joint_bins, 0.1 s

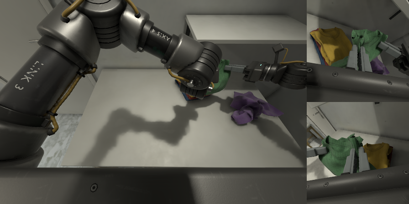R joints 106 83 -114 116 -11 13 -86, 549 -347 252, 64 70 -32, 68 -71 -17, 7. L joints 113 -20 -105 99 -59 -49 22, 514 -231 254, 76 -51 -40, -34 -84 41, 5. Torso joints 668. Base. Head 0 54. Camera 123 -1 574, 58 0 -81, 0 -100 0

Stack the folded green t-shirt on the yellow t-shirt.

128 129 128 126 128 130 127 17 127 127 129 125 129 128 125 0 128 128 128 128 128 128
